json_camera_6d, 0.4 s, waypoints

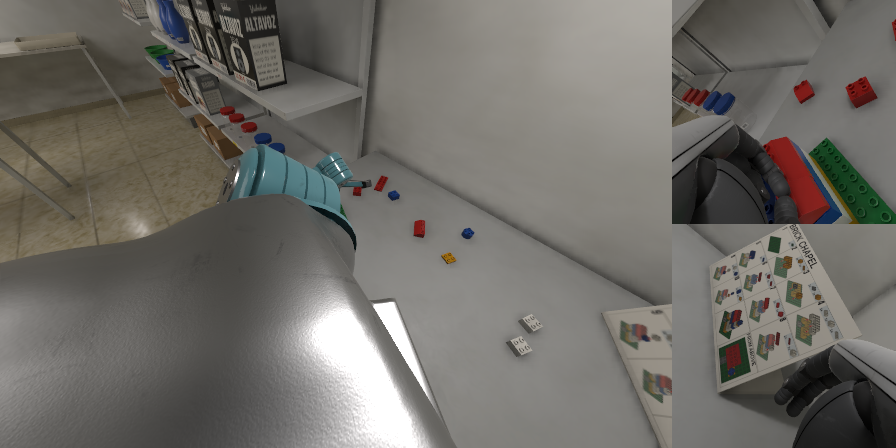R 449 446 69, 0 66 75, 88 -36 32, 51, tips 15 14 124, 21 80 125, 4 79 125. L -17 -68 727, 0 66 75, 26 73 -64, 0, tips 17 -39 106, 19 -55 106, 6 -44 75. Base. Head 78 49. Camera 584, 0 -66 -75
{"right": {"position": [0.449, 0.446, 0.069], "rotation": [-0.483, -0.657, 0.579, 0.876, -0.363, 0.319], "gripper": 0.051, "thumb": [0.015, 0.014, 0.124], "index": [0.021, 0.080, 0.125], "middle": [0.004, 0.079, 0.125]}, "left": {"position": [-0.017, -0.068, 0.727], "rotation": [0.966, -0.195, 0.171, 0.259, 0.725, -0.638], "gripper": 0.000, "thumb": [0.017, -0.039, 0.106], "index": [0.019, -0.055, 0.106], "middle": [0.006, -0.044, 0.075]}, "base": [0.000, 0.000, 0.000], "head": [1.360, 0.849]}

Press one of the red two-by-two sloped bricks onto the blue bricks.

{"right": {"position": [0.449, 0.445, 0.070], "rotation": [-0.483, -0.656, 0.580, 0.876, -0.362, 0.319], "gripper": 0.051, "thumb": [0.015, 0.013, 0.124], "index": [0.021, 0.080, 0.125], "middle": [0.004, 0.079, 0.125]}, "left": {"position": [-0.014, -0.056, 0.738], "rotation": [0.966, -0.194, 0.171, 0.259, 0.724, -0.640], "gripper": 0.000, "thumb": [0.018, -0.040, 0.106], "index": [0.018, -0.054, 0.107], "middle": [0.006, -0.044, 0.073]}, "base": [0.000, 0.000, 0.000], "head": [1.359, 0.849]}
